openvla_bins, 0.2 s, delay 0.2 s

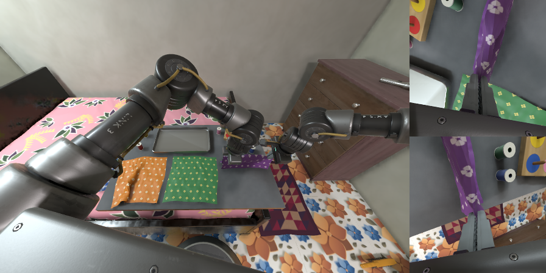R 314 95 656, -1 40 92, -1 -92 40, 2. L 120 97 655, -1 40 92, 1 92 -40, 2. Base. Head 12 47. Camera 1397, 0 -68 -73

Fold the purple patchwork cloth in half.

128 159 122 128 128 128 10 128 159 122 128 128 128 10 128 128 128 128 128
